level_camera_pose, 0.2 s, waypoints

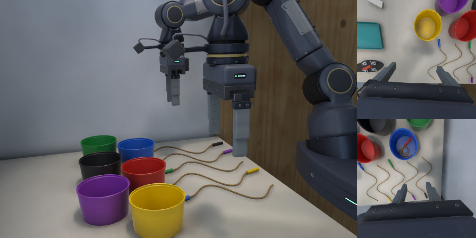R -19 157 862, 1 100 0, -25 0 97, 50. L 75 156 495, 0 100 0, -20 0 98, 110. Camera 324, -1 24 97, 100 3 0
R495539465501600500475500597050 L519539374500600500480500598110

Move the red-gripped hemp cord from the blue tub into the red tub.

R477548455500600500471500596026
